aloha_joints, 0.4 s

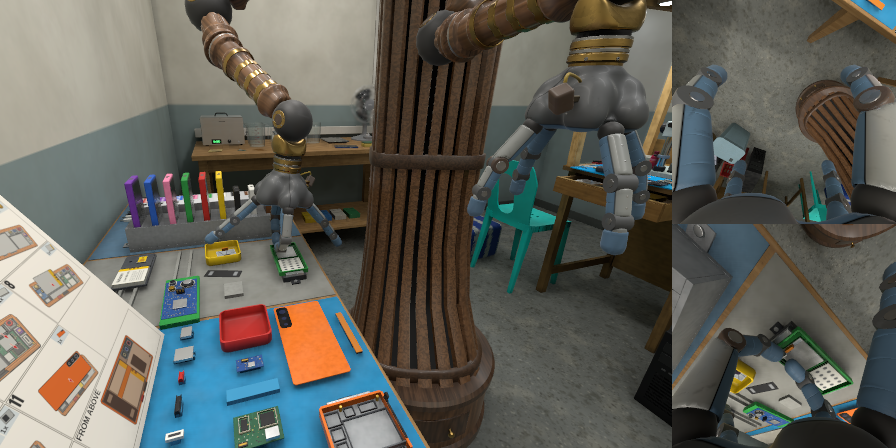R joints 93 62 -145 110 27 -64 32, 348 -431 23, 5 -15 -99, 94 34 0, 11, tips 0 -15 162, 146 0 158, 0 15 163, -146 0 158. L joints -80 46 89 99 -46 -97 74, 587 16 214, 0 0 -100, 0 -100 0, 195, tips 0 110 179, 110 0 179, 0 -110 179, -110 0 179. Torso joints 610. Base. Camera 1037 -287 362, -93 -1 -37, -2 100 2
[-1.388, 0.795, 1.545, 1.729, -0.803, -1.700, 1.292, 1.00, 0.000, 0.110, 0.179, 0.110, 0.000, 0.179, 0.000, -0.110, 0.179, -0.110, 0.000, 0.179, 1.626, 1.073, -2.522, 1.920, 0.474, -1.115, 0.555, 0.06, 0.000, -0.015, 0.162, 0.146, 0.000, 0.158, 0.000, 0.015, 0.163, -0.146, 0.000, 0.158, 0.610, 0.000, 0.000, 0.000]

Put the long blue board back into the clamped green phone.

[-1.387, 0.796, 1.545, 1.727, -0.803, -1.699, 1.292, 1.00, 0.000, 0.110, 0.179, 0.110, 0.000, 0.179, 0.000, -0.110, 0.179, -0.110, 0.000, 0.179, 1.597, 1.127, -2.458, 1.911, 0.598, -1.077, 0.480, 0.06, 0.000, -0.015, 0.162, 0.146, 0.000, 0.158, 0.000, 0.015, 0.163, -0.146, 0.000, 0.158, 0.610, 0.000, 0.000, 0.000]
